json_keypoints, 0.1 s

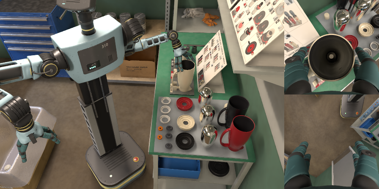R 380 -418 496, 0 0 -100, 0 100 0, 112, tips 19 -66 131, 19 66 131, -19 66 131, -19 -66 131. L 147 580 234, 55 12 -83, 19 -98 -1, 112, tips 19 66 130, 19 -67 130, -19 -66 131, -19 64 131. Base. Camera 1029 -362 1284, -58 38 -72, 58 81 -4
{"right": {"points": [380.4, -418.4, 615.6, 380.2, -484.1, 495.5, 380.2, -352.4, 495.7], "thumb": [18.6, -65.9, 131.2], "index": [18.6, 65.7, 131.2], "middle": [-18.6, 65.7, 131.2], "ring": [-18.6, -65.7, 131.2]}, "left": {"points": [81.4, 565.6, 332.9, 160.3, 514.9, 233.1, 134.6, 644.1, 234.2], "thumb": [18.8, 65.6, 130.2], "index": [18.6, -67.4, 129.9], "middle": [-18.6, -65.9, 130.5], "ring": [-18.6, 64.1, 130.9]}, "base": [0.0, 0.0, 0.000]}

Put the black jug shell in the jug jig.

{"right": {"points": [380.5, -418.3, 615.6, 380.2, -484.0, 495.5, 380.2, -352.3, 495.7]}, "left": {"points": [81.7, 566.2, 360.9, 160.6, 515.6, 261.2, 135.0, 644.8, 262.3], "thumb": [18.8, 70.6, 128.2], "index": [18.6, -71.0, 128.3], "middle": [-18.6, -70.3, 128.9], "ring": [-18.6, 70.8, 129.3]}, "base": [0.0, 0.2, -0.001]}
